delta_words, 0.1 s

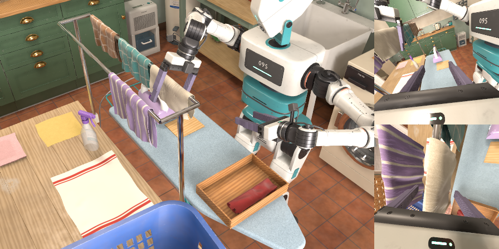R -72 830 1096, -37 89 -27, 72 45 52, 118. L 215 908 1083, -60 31 74, 80 17 57, 79. Base. Camera 2102, 0 66 76, 100 1 0

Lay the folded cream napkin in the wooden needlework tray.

R left 2 down 10 near 1 tipaway 1 tipright 1 close 8 L right 0 B500500500
